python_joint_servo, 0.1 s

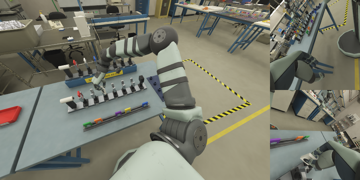R joints 133 27 30 86 4 -56 -94, 517 -133 177, -1 0 -100, -9 100 0, 4, tips 12 28 105, 19 43 106, 5 46 105, -9 36 47. L joints 157 26 -90 115 -65 -47 -100, 197 482 159, -8 9 -99, -61 79 12, 30, tips 13 -18 104, 17 -60 105, 3 -60 105, -11 -61 103. Torso joints 713. Base. Head -41 50. Camera 112 -49 602, 48 -42 -77, -66 -75 0
right.servo_j([2.316, 0.464, 0.518, 1.507, 0.066, -0.977, -1.642])
right.gripper.move(0.004)
right.move_thumb(0.012, 0.028, 0.105)
right.move_index(0.019, 0.043, 0.106)
right.move_middle(0.005, 0.046, 0.105)
right.move_ring(-0.009, 0.036, 0.047)
left.servo_j([2.741, 0.459, -1.565, 2.011, -1.133, -0.824, -1.748])
left.gripper.move(0.030)
left.move_thumb(0.013, -0.018, 0.104)
left.move_index(0.017, -0.060, 0.105)
left.move_middle(0.003, -0.060, 0.105)
left.move_ring(-0.011, -0.061, 0.103)
torso.move(0.713)
base.move(0.000, 0.000, 0.000)
head.move(-0.715, 0.880)

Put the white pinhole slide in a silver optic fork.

right.servo_j([2.276, 0.425, 0.581, 1.434, 0.100, -0.903, -1.503])
right.gripper.move(0.000)
right.move_thumb(0.014, 0.039, 0.101)
right.move_index(0.020, 0.041, 0.104)
right.move_middle(0.005, 0.041, 0.103)
right.move_ring(-0.009, 0.035, 0.047)
left.gripper.move(0.029)
left.move_thumb(0.012, -0.018, 0.104)
left.move_middle(0.003, -0.061, 0.106)
left.move_ring(-0.011, -0.061, 0.102)
base.move(0.000, 0.000, 0.001)
